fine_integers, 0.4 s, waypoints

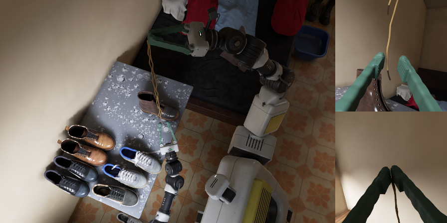R 589 -274 959, 84 48 26, 50 -87 0, 0. L 584 -258 247, 51 -74 44, -82 -57 0, 24. Camera 352 135 1540, 17 -34 -93, -93 -38 -4
58858,-27441,95912,-16428,-4371,-21369,37,58426,-25767,24681,11934,-6272,19093,2432

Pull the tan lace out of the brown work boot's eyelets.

58854,-27465,95913,-16423,-4373,-21370,207,58742,-26079,24847,11784,-6114,19137,2132
